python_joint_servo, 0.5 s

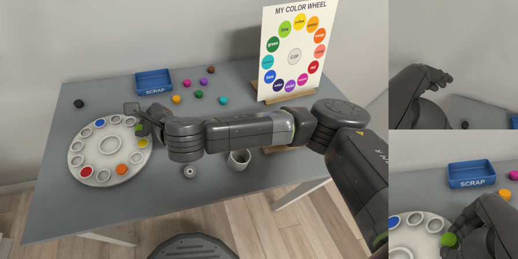R joints 79 18 -88 117 21 -74 128, 460 120 30, 12 66 -74, 98 -17 0, 10, tips 16 29 124, 15 63 125, 7 45 62, -10 42 56, -22 42 51. L joints 41 77 14 122 77 -87 84, 456 375 298, 45 -55 -70, -77 -64 0, 96, tips 15 12 123, 21 -106 124, 4 -106 125, -13 -107 122, -28 -104 102. Torso joints 185. Base. Camera 150 -3 456, 57 -5 -82, -7 -100 1
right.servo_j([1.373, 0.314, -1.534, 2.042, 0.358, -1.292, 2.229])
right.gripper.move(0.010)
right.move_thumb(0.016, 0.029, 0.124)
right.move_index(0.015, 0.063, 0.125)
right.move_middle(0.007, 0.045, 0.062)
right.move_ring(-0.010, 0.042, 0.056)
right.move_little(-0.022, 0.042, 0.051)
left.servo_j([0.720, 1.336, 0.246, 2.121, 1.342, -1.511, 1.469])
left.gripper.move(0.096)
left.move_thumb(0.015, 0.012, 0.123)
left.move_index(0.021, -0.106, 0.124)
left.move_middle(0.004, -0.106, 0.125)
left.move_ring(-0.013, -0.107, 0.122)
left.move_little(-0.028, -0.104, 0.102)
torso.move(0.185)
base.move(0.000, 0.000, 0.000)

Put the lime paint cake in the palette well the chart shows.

right.servo_j([1.374, 0.310, -1.532, 2.043, 0.358, -1.305, 2.234])
right.gripper.move(0.014)
right.move_thumb(0.016, 0.026, 0.124)
right.move_index(0.015, 0.066, 0.125)
right.move_ring(-0.010, 0.041, 0.056)
left.servo_j([0.719, 1.336, 0.247, 2.121, 1.342, -1.512, 1.469])
